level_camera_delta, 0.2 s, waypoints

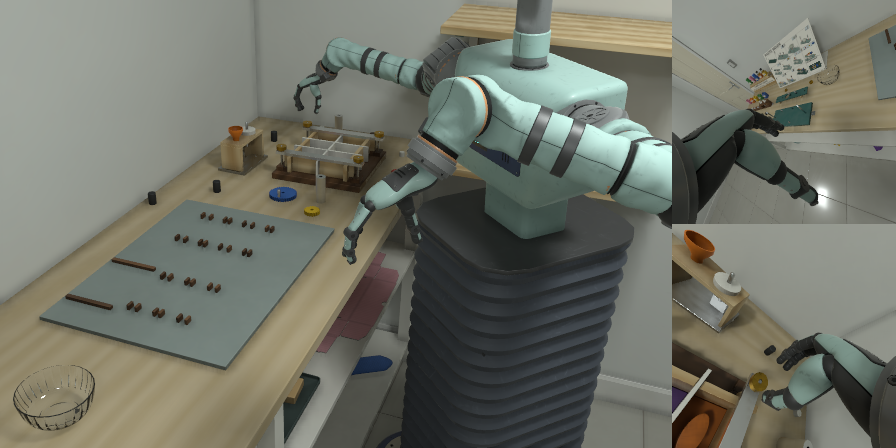R -68 700 1986, 0 100 0, -85 0 53, 40, tips 12 13 104, 20 65 105, 6 65 105. L 70 466 805, 0 100 0, 91 0 42, 81, tips 13 10 103, 18 -89 104, 3 -90 105. Base. Camera 828, 1 48 88, 100 -2 0

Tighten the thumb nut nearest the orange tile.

R498515498500500500496t500503500i500499500m500499500 L500500500500500500500 B500500500
